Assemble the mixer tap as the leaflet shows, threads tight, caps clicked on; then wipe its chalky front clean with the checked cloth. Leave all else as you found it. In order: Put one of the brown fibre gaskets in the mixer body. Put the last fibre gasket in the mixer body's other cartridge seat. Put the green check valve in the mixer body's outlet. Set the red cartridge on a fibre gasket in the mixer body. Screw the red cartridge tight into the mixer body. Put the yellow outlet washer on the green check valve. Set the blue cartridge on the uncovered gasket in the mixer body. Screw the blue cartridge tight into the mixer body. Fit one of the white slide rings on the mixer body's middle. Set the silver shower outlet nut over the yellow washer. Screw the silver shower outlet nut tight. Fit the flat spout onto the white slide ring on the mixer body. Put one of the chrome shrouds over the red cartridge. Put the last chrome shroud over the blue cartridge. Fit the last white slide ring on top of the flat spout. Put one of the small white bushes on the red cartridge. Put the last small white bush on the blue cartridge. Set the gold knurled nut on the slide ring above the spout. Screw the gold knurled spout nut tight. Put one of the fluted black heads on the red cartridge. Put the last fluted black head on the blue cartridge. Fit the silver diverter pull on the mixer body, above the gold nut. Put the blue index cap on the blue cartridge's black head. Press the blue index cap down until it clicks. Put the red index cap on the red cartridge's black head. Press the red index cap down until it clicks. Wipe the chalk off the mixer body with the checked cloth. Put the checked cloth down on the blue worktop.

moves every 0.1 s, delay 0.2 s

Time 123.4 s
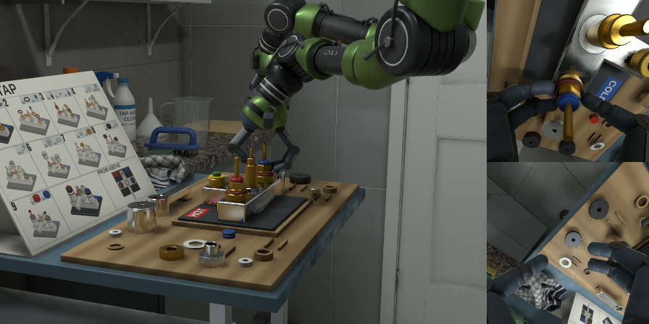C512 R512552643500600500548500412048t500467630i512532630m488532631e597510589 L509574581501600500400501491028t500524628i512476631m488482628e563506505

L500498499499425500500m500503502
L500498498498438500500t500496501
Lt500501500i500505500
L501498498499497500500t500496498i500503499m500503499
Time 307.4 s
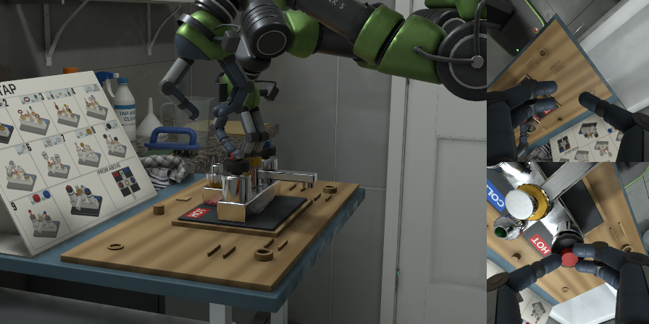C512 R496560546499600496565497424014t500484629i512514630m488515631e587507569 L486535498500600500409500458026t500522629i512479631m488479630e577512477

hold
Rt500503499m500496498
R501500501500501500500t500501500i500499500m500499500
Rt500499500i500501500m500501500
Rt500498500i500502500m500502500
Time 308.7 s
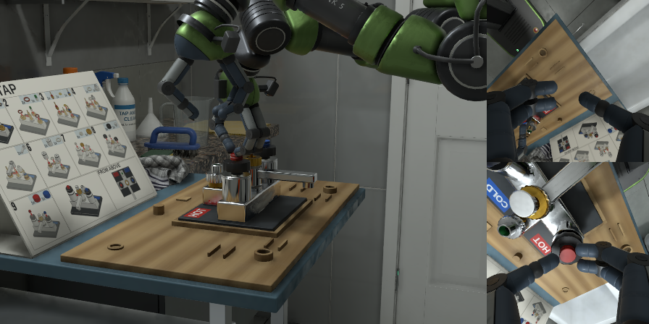C512 R496558546500600499565499424018t500482630i512517630m488517631e586507568 L486535498500600500409500458026t500522629i512479631m488479630e577512477

Rt500505500i500495500m500495500
R501500500t500505500i500495500m500495500
R502502500500499500500t500505500i500495500m500495500
R502505500t500505500i500495500m500495500
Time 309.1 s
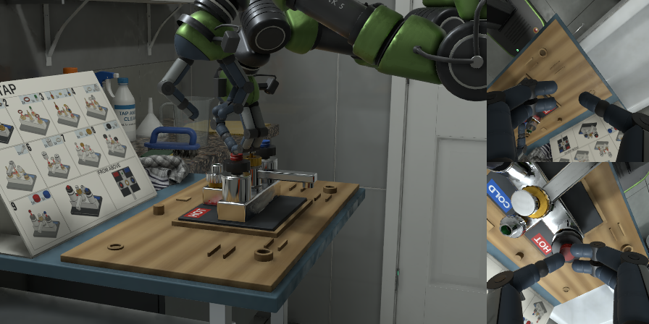C512 R496557546500600500564500423005t500488630i512511630m488511631e586506568 L486535498500600500409500458026t500522629i512479631m488479630e577512477

R502508500t500502500i500498500m500498500
R502510501t500502499i500498499m500498499
R502512500t500504498i500497498m500496498
Rt500505497i500495497m500495497
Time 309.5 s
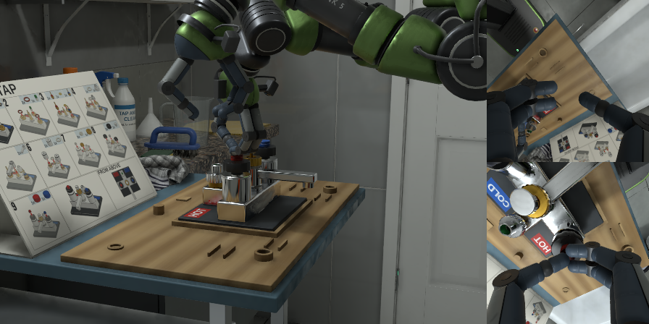C512 R496558546500600500565500424000t500494628i512506630m488506631e586506568 L486535498500600500409500458026t500522629i512479631m488479630e577512477

hold
R502505501t500503499
R502501501i500498500m500498500
R502497501t500498501i500502501m500502501
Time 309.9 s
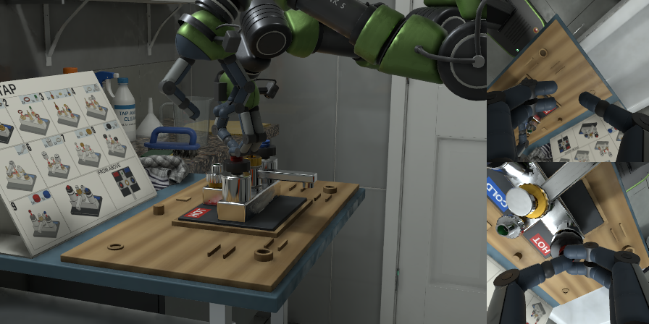C512 R496559546500600500565500424000t500497625i512504628m488504628e586506568 L486535498500600500409500458026t500522629i512479631m488479630e577512477

R502495501t500489503i500510502m500510502
R502494501t500484503i500514502m500514502
Rt500485503i500514502m500514502
R501502501m500509501
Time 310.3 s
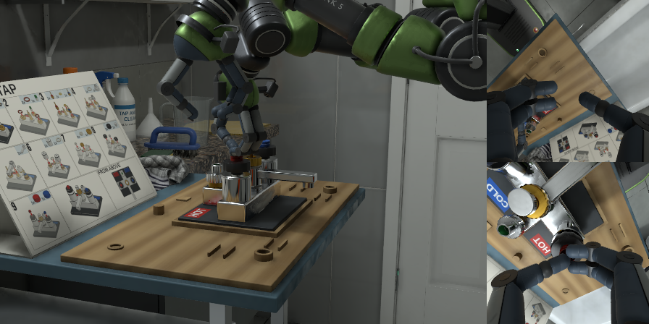C512 R496558546500600500565500424001t500491627i512509629m488509629e586507568 L485535498500600500409500458026t500522629i512479631m488479630e576512477

R500509502t500504501i500496501m500495501
R499510502500501500500t500505500i500495500m500495500
Rt500505500m500495500
Rt500499500i500494500
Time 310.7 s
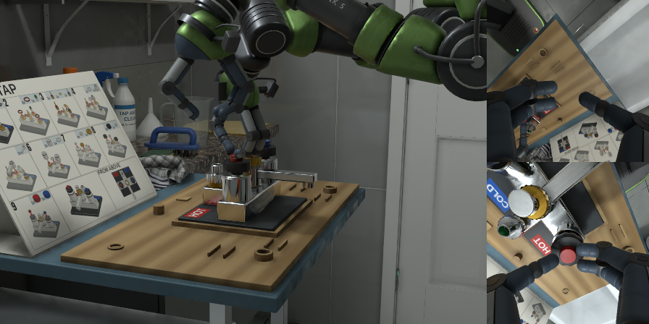C512 R496559546500600500565500424017t500483630i512517631m488516631e586507568 L486535498500600500409500458026t500522629i512479631m488479630e577512477

Rt500502499i500497499m500497499
R501500501t500505497i500496497m500495497
R501499501t500508496i500495496m500494496
R501498501500499500500t500507497m500494497
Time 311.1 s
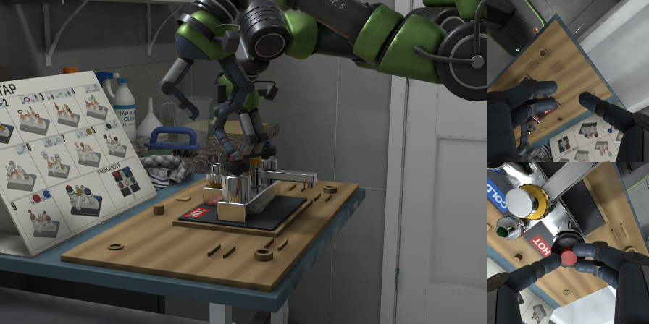C512 R496560546500600500564500423014t500484629i512515631m488515631e586506568 L486535498500600500409500458026t500522629i512479631m488479630e577512477

R501496501i500494497
Rt500505498
Rm500493496
hold
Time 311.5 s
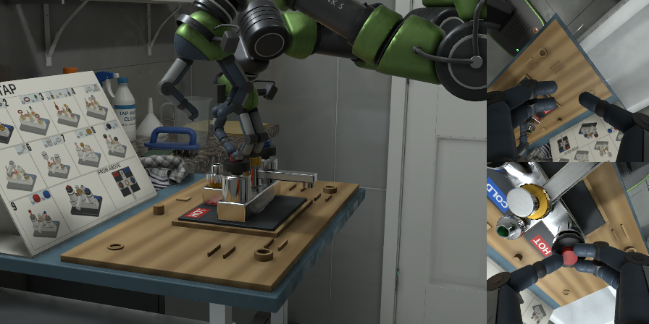C512 R495560546500600500565500424012t500486628i512515631m488515632e586506568 L486535498500600500409500458026t500522629i512479631m488479630e576512477

hold
Rt500503499i500493496m500493496
Rt500503499i500494497m500494497
Rt500502499i500495497m500496497
R501498501499501500500t500497500i500500498m500500498
Rt500492502i500505499m500505499
Rt500490502i500506499m500507499
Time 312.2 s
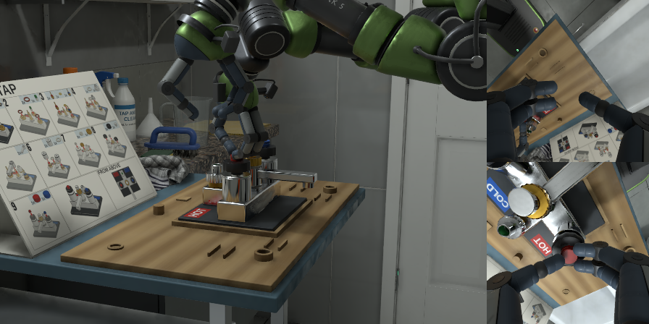C512 R496559546500600501565500424010t500488627i512515631m488514631e586506568 L486535498500600500409500458026t500522629i512479631m488479630e577512477

R500495504500501501500t500492502i500506500
R497491510500500501500i500503500
R490487523501498502500
R482485538501497503500
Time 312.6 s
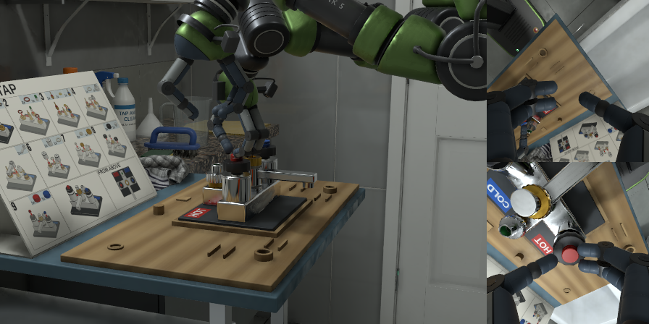C512 R495558547500600500564500423025t500478629i512521630m488520630e586506568 L486535498500600500409500458026t500522629i512479631m488479630e577512477

R476485550502496504500
R472486558502495504500
R471486561502495505500
R470486563502495505500
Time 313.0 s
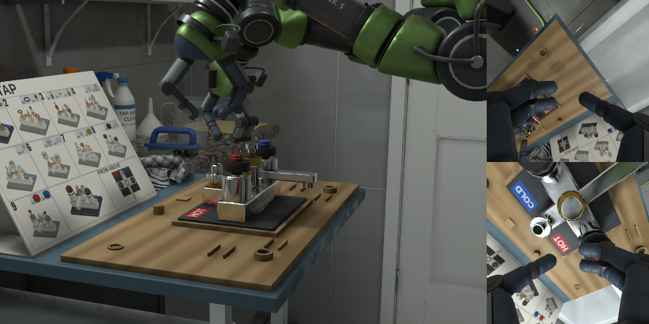C512 R489554558497600501566503425027t500478629i512521630m488521630e585507571 L486535498500600500409500458026t500522629i512479631m488479630e577512477

R470486563503495505500
R470486563503494505500
R469486563503494505500
R469486563503495506500
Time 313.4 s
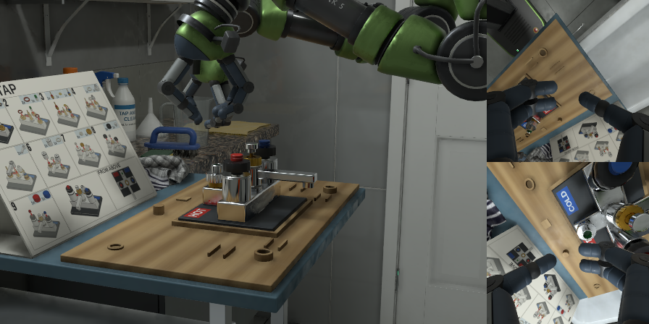C512 R479550578492600503571507430027t500478629i512521630m488521630e581506575 L486535498500600500409500458026t500522629i512479631m488479630e577512477

R470486563503495505500
R470485563503495505500
R470486563503495505500
R469485563503495506500
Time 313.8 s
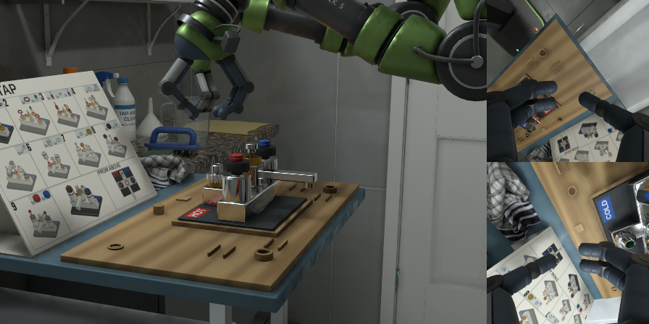C512 R468546598487599505574513434027t500477629i512521630m488521630e576504581 L486535498500600500409500458026t500522629i512479631m488479630e577512477

R470486563503495506500
R470486563503495505500
R472486559503495505500
R474487554503495504500
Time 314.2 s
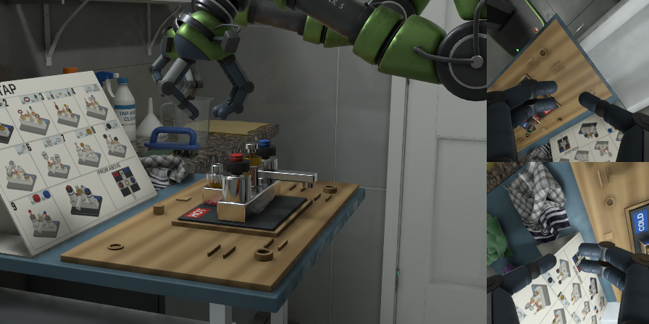C512 R458541619481598507577519439027t500477629i512521630m488521630e568499588 L486535498500600500409500458026t500522629i512479631m488479630e577512477

R479489544502496504500
R485492533502497503500
R491494521
R496496511
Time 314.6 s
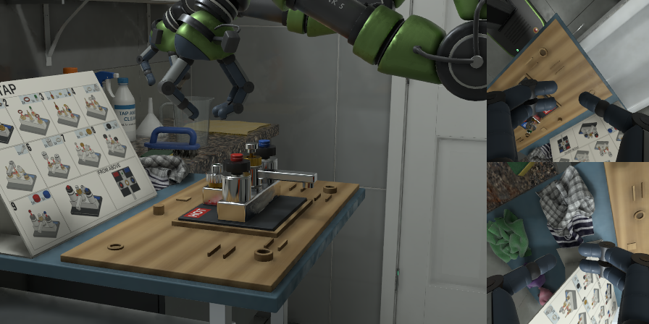C512 R449538635477597508579523444027t500477629i512521630m488521630e560493596 L486535498500600500409500458026t500522629i512479631m488479630e577512477

hold
hold
hold
hold
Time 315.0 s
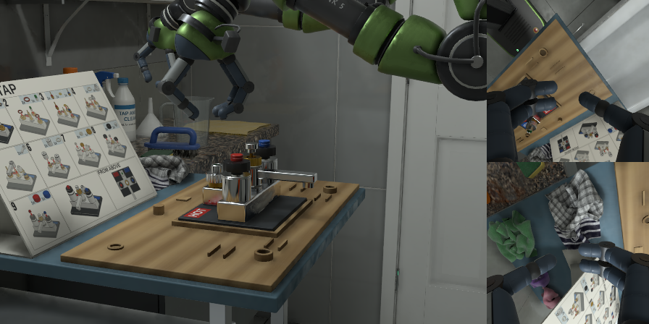C512 R447537639476597509580525445027t500477629i512521630m488521630e558491599 L486535498500600500409500458026t500522629i512479631m488479630e577512477

R501503500e499503501 L501504500e499504501
R501511500e499510501 L501511500e499511500
R501520500e499518501 L501520500e499520500
R501529500e499524501 L501528500e500525500
R501532499e499527500 L501532499e501528500
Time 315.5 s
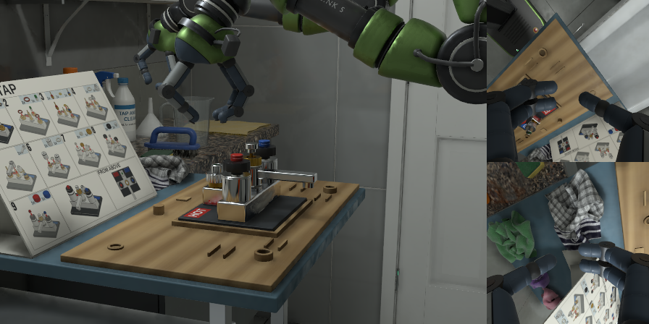C512 R447539640476597509580525445027t500477629i512521630m488521630e558492599 L486537498500600500409500458026t500522629i512479631m488479630e577513477

R501532499e499528500 L501532499e501528500
R501528499e499527500 L501529499e500528500
R501527500e499527501 L501528500e499528500
R501526500e499527501 L501528500e499528501
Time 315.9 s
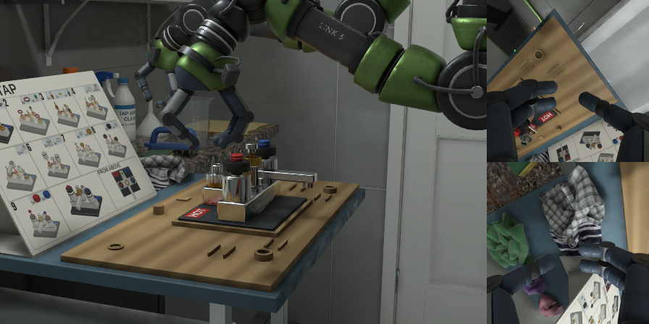C512 R447549640476597509580525445027t500477629i512521630m488521630e558500599 L486547498500600500409500458026t500522629i512479631m488479630e577521477

R501527500e499527501 L501527500e498528501
R501524500e499527501 L501525500e498528501
R501518500e499525501 L501518500e496526501
hold
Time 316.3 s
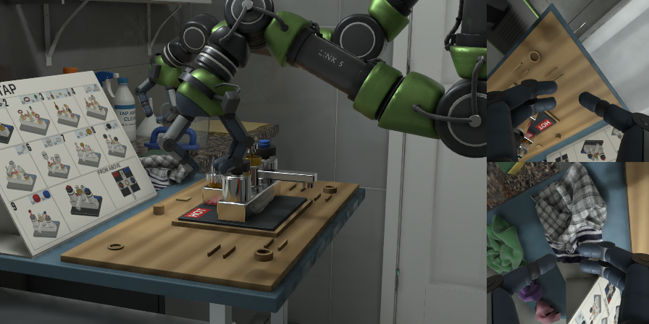C512 R447558640476597509580525445027t500477629i512521630m488521630e558509599 L486556498500600500409500458026t500522629i512479631m488479630e577530477

hold
hold
R502500499
hold
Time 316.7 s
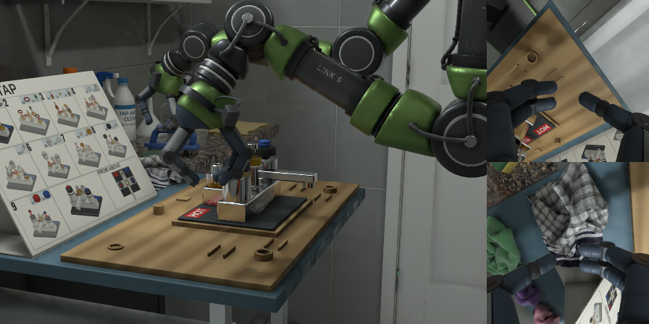C512 R447561640476597509580525445027t500477629i512521630m488521630e557516599 L486560498500600500409500458026t500522629i512479631m488479630e577537477

hold
hold
R501500500t500497504i500503504m500503504
Rt500483513i500516513m500516513
Rt500464517i500536517m500536517
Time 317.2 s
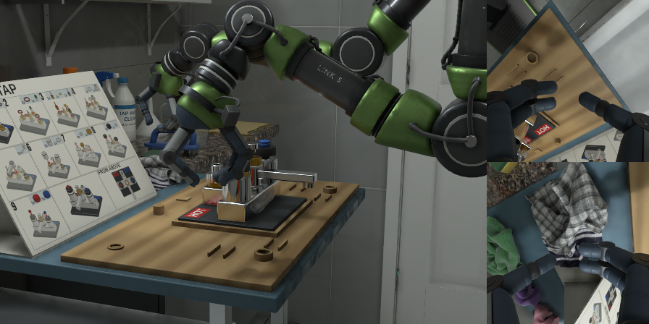C512 R447562639476597509580525445027t500477629i512521631m488521630e558516599 L486560498500600500409500458026t500522629i512479631m488479630e577537477

Rt500458513i500546512m500545512
Rt500465504i500533504m500533504
Rt500481499
Rt500491498i500508498m500508498
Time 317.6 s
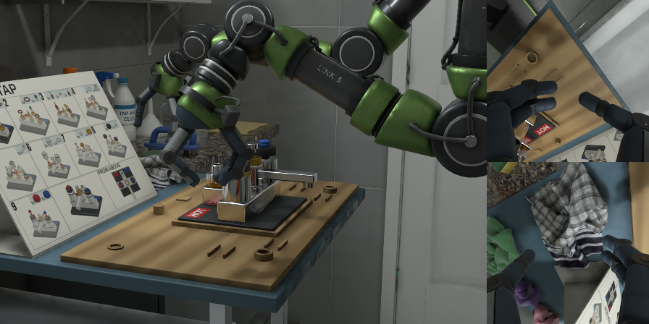C512 R447562640476597509580525445106t500439648i512562649m488561649e558516599 L486560498500600500409500458026t500522629i512479631m488479630e577537477

Ri500505499
Rt500500499i500500499m500500499
R499505501t500510500i500489500m500489500
R496514503t500512500m500488500
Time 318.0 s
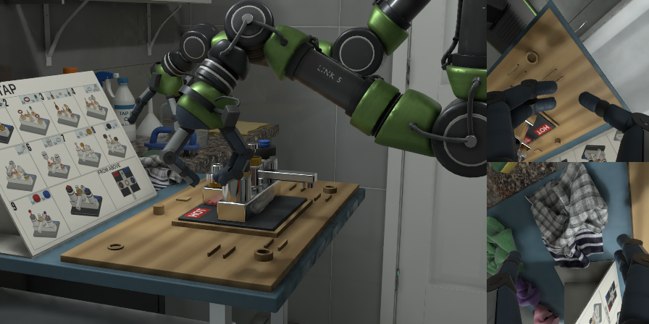C512 R447562640476597509580525445126t500425646i512573647m488573647e557516599 L486560498500600500409500458026t500522629i512479631m488479630e577537477

R493525505t500511500i500489500m500488500
R491535506t500511500i500490500m500489500
R492538505t500511500i500489500m500488500
R495537503t500511500i500489500m500488500
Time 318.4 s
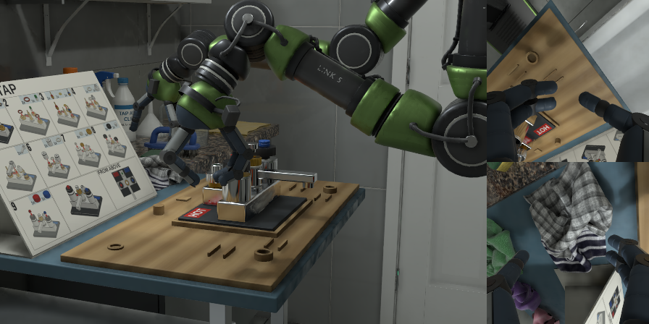C512 R446567641476597509580525445105t500438646i512560647m488559647e556514599 L486560498500600500409500458026t500522629i512479631m488479630e577537477

R498534501t500510500i500491500m500496500
R500532500500500501500t500505500i500495500m500494500
R501528499t500510500i500490500m500488500
R501523499t500511500i500489500
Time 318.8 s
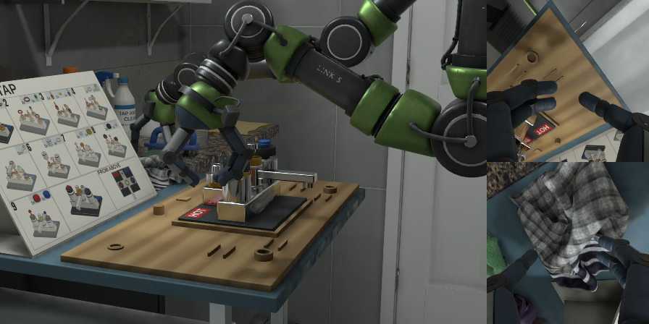C512 R443579642476597509580525445080t500451646i512548647m488548647e552510601 L486560498500600500409500458026t500522629i512479631m488479630e577537477

R502516499t500511500i500489500m500488500
Rt500512500i500488500m500488500
Rt500512500i500488500m500488500
R502502499t500513500i500488500m500488500
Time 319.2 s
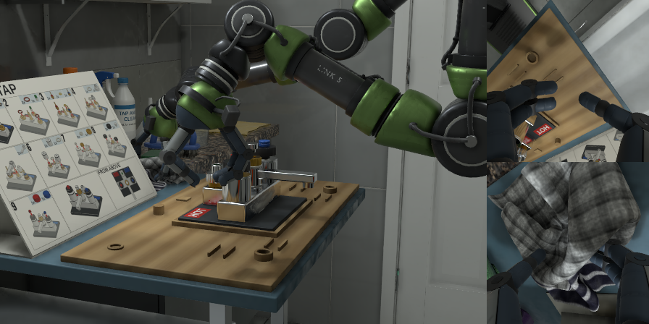C512 R443586642475597509579525445057t500462646i512537647m488535647e549507602 L486560498500600500409500458026t500522629i512479631m488479630e577537477

Rt500513500i500487500m500487500
R502502500t500513500i500487500m500489500
Rt500508497i500494498m500494498
R502501500t500518492i500486495m500486495
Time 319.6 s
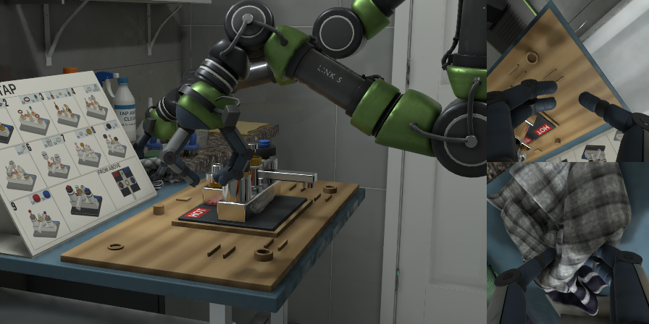C512 R443587642476597509579525445027t500477646i512522647m488520647e548506602 L486560498500600500409500458026t500522629i512479631m488479630e577537477

R501501500t500525487i500480492m500479491
Rt500522489
Rt500513494
R502499499t500513494
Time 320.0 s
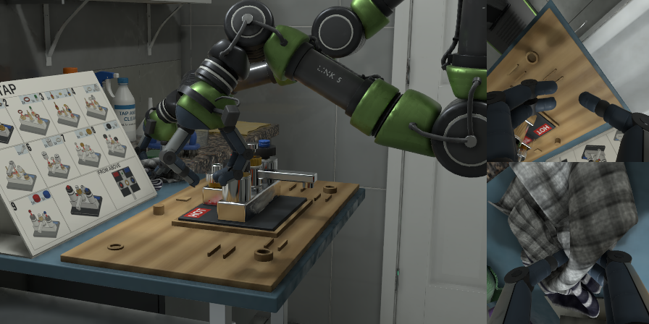C512 R443588642475597509579525445000t500494640i512508643m488507643e548505602 L486560498500600500409500458026t500522629i512479631m488479630e577537477

Rm500488495
Rt500514493i500488495m500487495
hold
Ri500487495
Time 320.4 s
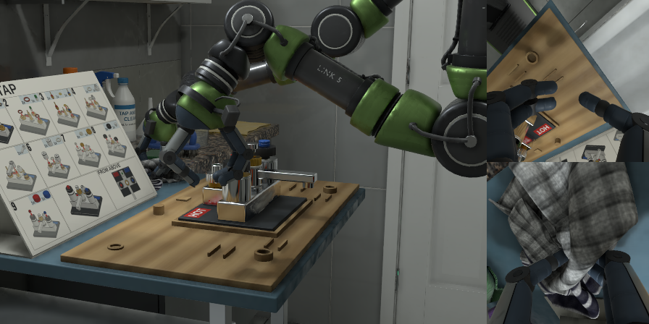C512 R443589642475597509579525445000t500495640i512508643m488507644e547505602 L486560498500600500409500458026t500522629i512479631m488479630e577537477

R502492500t500515492m500486494
R502482500i500487494
R502469500
R502458500t500516492i500487494
R503450499
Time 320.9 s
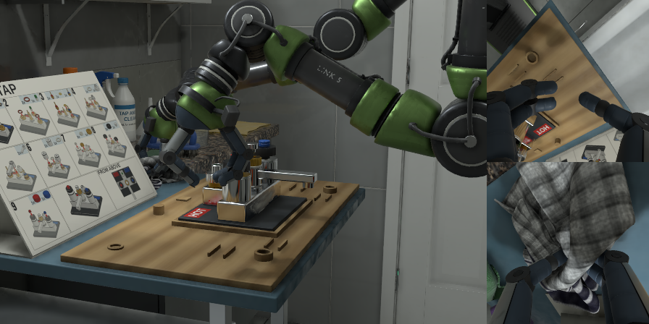C512 R443586642475597509579525445000t500494641i512508644m488507644e548507602 L486560498500600500409500458026t500522629i512479631m488479630e577537477

R505445498
R508441497m500485493
R510438496t500516491i500486493
R512437496
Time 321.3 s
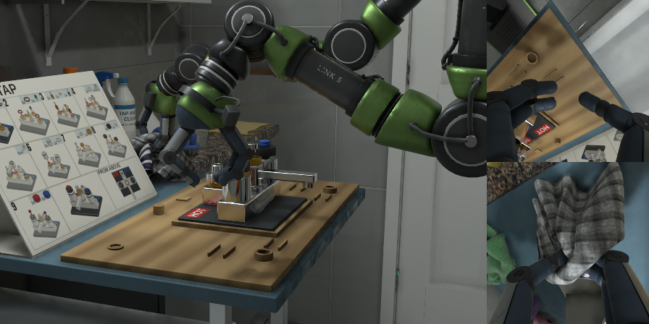C512 R444570642475596509579526445000t500495641i512508644m488507644e554512600 L486560498500600500409500458026t500522629i512479631m488479630e577537477

R513436495
R513439496
R512444496
R510454497
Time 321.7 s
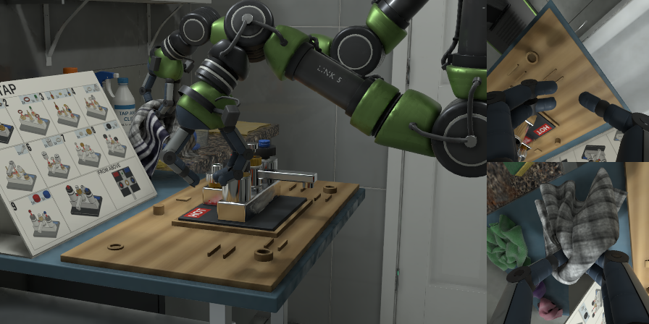C512 R447550640475596509579526445000t500495641i512508644m488507644e557515599 L486560498500600500409500458026t500522629i512479631m488479630e577537477

R507465497
R505479498
R503489499
hold
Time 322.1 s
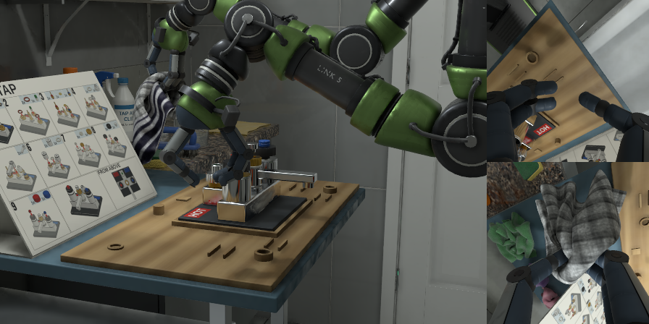C512 R450536639475596509579526445000t500495641i512508644m488507644e556514599 L486560498500600500409500458026t500522629i512479631m488479630e577537477

hold
hold
hold
hold
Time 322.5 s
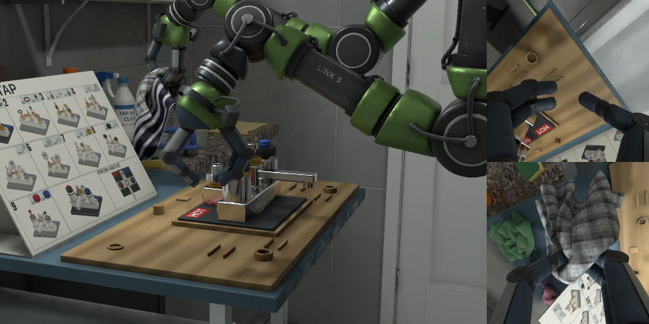C512 R450535639475597509579525445000t500495641i512508644m488507644e556514600 L486560498500600500409500458026t500522629i512479631m488479630e577537477

hold
hold
hold
hold
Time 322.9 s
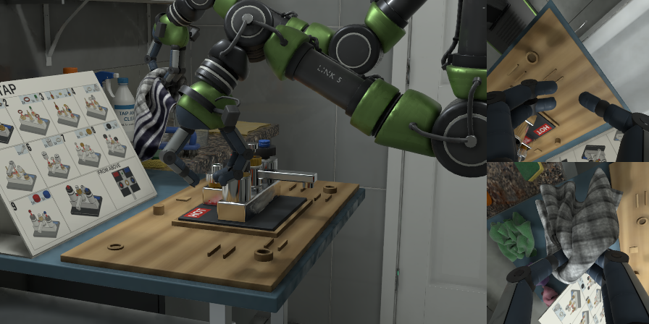C512 R450535639475597509579525445000t500495641i512508644m488507644e556514600 L486560498500600500409500458026t500522629i512479631m488479630e577537477

hold
hold
hold
hold
hold
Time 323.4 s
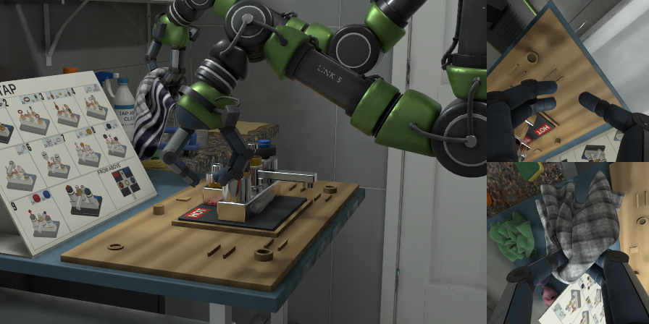C512 R450535639475597509579525445000t500495641i512508644m488507644e556514600 L486560498500600500409500458026t500522629i512479631m488479630e577537477

hold
hold
hold
hold
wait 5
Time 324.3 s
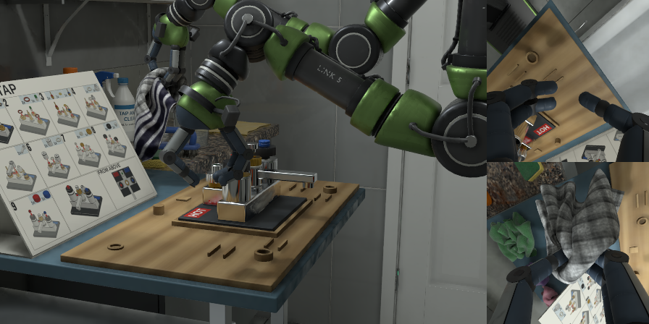C512 R450535639475597509579525445000t500495641i512508644m488507644e556514600 L486560498500600500409500458026t500522629i512479631m488479630e577537477

hold
R502499497504501501500
R502499494508503502500
R504499489514504503500
R506499485518505504500 L501500499
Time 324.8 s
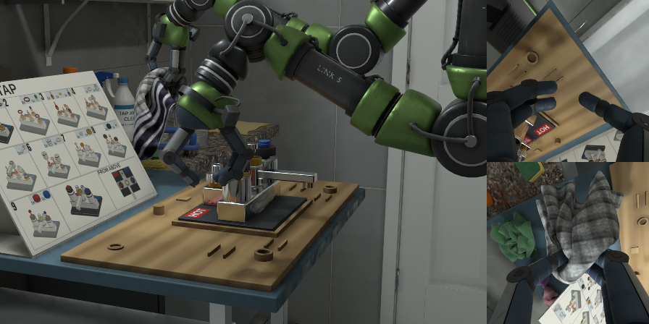C512 R450534639475596510579527445000t500495641i512508644m488507644e556514599 L486560498500600500409500458026t500522629i512479631m488479630e577537477

R510499481522505505500
R513501479523505505500
R517502477524503505500
R521502476524502505500
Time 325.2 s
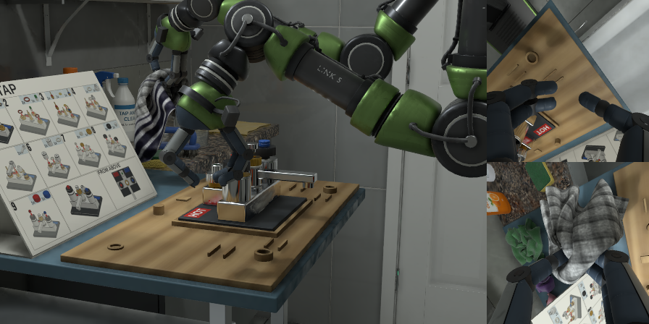C512 R452534635472591530575541447000t500495641i512508644m488507644e560519593 L486560498500600500409500458026t500522629i512479631m488479630e577537477

R525503475524500505500
R529504474524499505500
R532506473524497504500
R535507472524495504500i500486494
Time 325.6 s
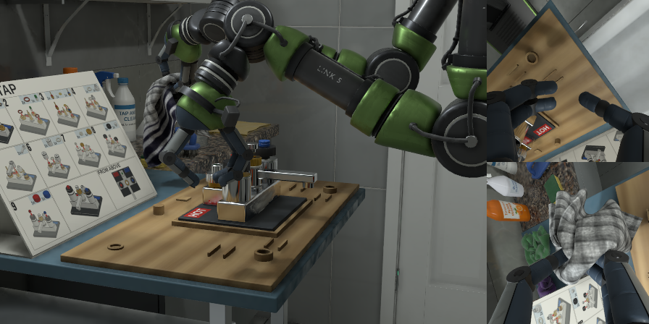C512 R459535628468578553571557459000t500495641i512508644m488507644e570526585 L486560498500600500409500458026t500522629i512479631m488479630e577537477

R538508472524494503500
R540510472523493502500
R542511472523492501500
R544511472522490500500
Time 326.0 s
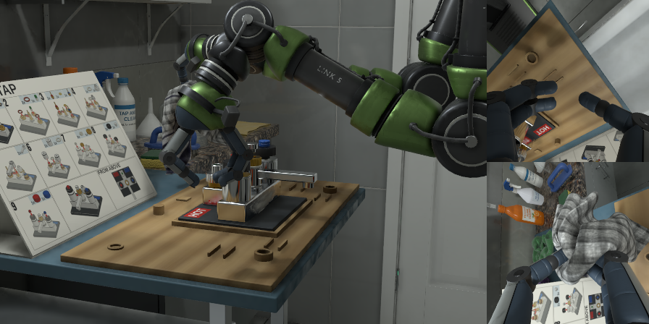C512 R469537620462560570570568479000t500495641i512508644m488507644e586532580 L486560498500600500409500458026t500522629i512479631m488479630e577537477

R546512472522489499500
R548513472521488498500
R549513473521488497500
R549513474520487497500
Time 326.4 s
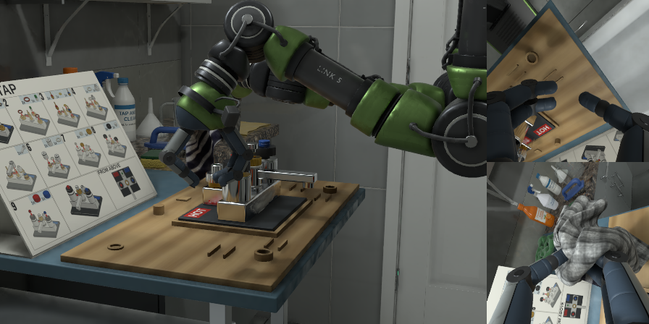C512 R483540611454542578571570504000t500495641i512507644m488507644e604536580 L486560498500600500409500458026t500522629i512479631m488479630e577537477

R549513475520487496500
R550513476519486495500
R551514477519485495500
R551513477518484494500
